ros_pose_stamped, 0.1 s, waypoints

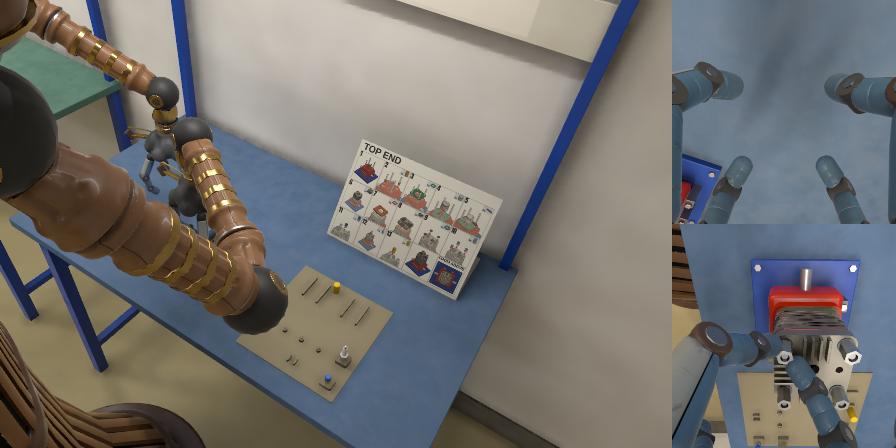R 438 102 185, 0 1 -100, 91 -42 0, 13, tips 0 -16 176, 132 0 169, 0 16 177, -131 0 169. L 499 396 115, 0 0 -100, -1 100 0, 101, tips 0 60 179, 61 0 179, 0 -60 179, -60 0 179. Base. Camera 73 -745 1108, 49 52 -69, 78 -62 9
right_pose: {position: {x: 0.4378, y: 0.1019, z: 0.1851}, orientation: {x: -0.843, y: -0.537, z: -0.002, w: 0.002}}
right_gripper: {position: 0.0128}
right_thumb: {thumb_x: 0.0000, thumb_y: -0.0162, thumb_z: 0.1758}
right_index: {index_x: 0.1315, index_y: -0.0001, index_z: 0.1691}
right_middle: {middle_x: -0.0001, middle_y: 0.0162, middle_z: 0.1772}
right_ring: {ring_x: -0.1314, ring_y: -0.0003, ring_z: 0.1695}
left_pose: {position: {x: 0.4994, y: 0.3962, z: 0.1149}, orientation: {x: 0.005, y: -1.000, z: 0.000, w: 0.002}}
left_gripper: {position: 0.1010}
left_thumb: {thumb_x: 0.0000, thumb_y: 0.0603, thumb_z: 0.1786}
left_index: {index_x: 0.0606, index_y: 0.0005, index_z: 0.1790}
left_middle: {middle_x: -0.0002, middle_y: -0.0603, middle_z: 0.1786}
left_ring: {ring_x: -0.0604, ring_y: 0.0004, ring_z: 0.1788}
base: {forward: 0.0000, left: 0.0000, turn_left: 0.000}

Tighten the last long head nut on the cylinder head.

right_pose: {position: {x: 0.4375, y: 0.1021, z: 0.1851}, orientation: {x: -0.843, y: -0.537, z: -0.002, w: 0.002}}
right_gripper: {position: 0.0156}
right_thumb: {thumb_x: 0.0000, thumb_y: -0.0192, thumb_z: 0.1788}
right_index: {index_x: 0.1455, index_y: -0.0001, index_z: 0.1571}
right_middle: {middle_x: -0.0001, middle_y: 0.0192, middle_z: 0.1782}
right_ring: {ring_x: -0.1454, ring_y: -0.0003, ring_z: 0.1575}
left_pose: {position: {x: 0.4991, y: 0.3962, z: 0.1148}, orientation: {x: 0.003, y: -1.000, z: -0.002, w: 0.000}}
left_gripper: {position: 0.1008}
left_thumb: {thumb_x: 0.0000, thumb_y: 0.0604, thumb_z: 0.1786}
left_index: {index_x: 0.0615, index_y: 0.0005, index_z: 0.1790}
left_middle: {middle_x: -0.0002, middle_y: -0.0600, middle_z: 0.1786}
left_ring: {ring_x: -0.0605, ring_y: 0.0004, ring_z: 0.1787}
base: {forward: 0.0002, left: 0.0000, turn_left: 0.000}
